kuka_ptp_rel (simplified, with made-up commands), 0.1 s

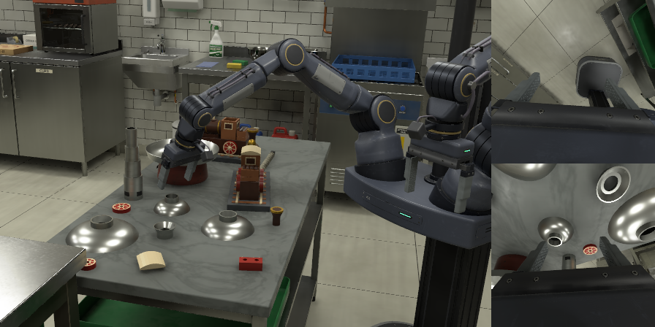R joints 3 56 -4 57 -42 63 -94, 649 -355 909, 10 -36 -93, 96 27 -1, 88. L joints -2 11 -10 97 -19 71 -1, 422 319 1053, 0 0 -100, 0 -100 0, 110. Torso joints 516. Base. Camera 1290 959 1441, -53 -79 -31, -84 54 3

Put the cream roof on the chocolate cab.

R: PTP_REL {A1 -1.34, A2 2.02, A3 0.19, A4 -0.71, A5 -2.26, A6 -2.91, A7 -2.23}
